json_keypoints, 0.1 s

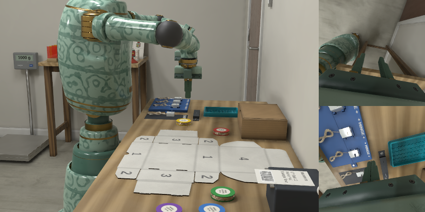R 412 -81 894, 0 0 -100, 100 0 0, 0. L 375 294 917, -1 -1 -100, 100 -1 -1, 40. Base. Camera 517 -1731 1252, -13 96 -24, 99 13 0
{"right": {"points": [412.0, -81.3, 1013.9, 402.0, -81.5, 893.9, 422.0, -81.4, 893.9]}, "left": {"points": [375.7, 296.0, 1036.7, 405.0, 294.1, 916.6, 345.0, 294.8, 916.9]}, "base": [0.0, 0.0, 0.000]}

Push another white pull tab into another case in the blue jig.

{"right": {"points": [383.9, -34.0, 1009.5, 373.8, -33.9, 889.5, 393.8, -33.8, 889.5]}, "left": {"points": [375.6, 296.1, 1036.8, 405.0, 294.1, 916.6, 345.0, 294.9, 916.9]}}
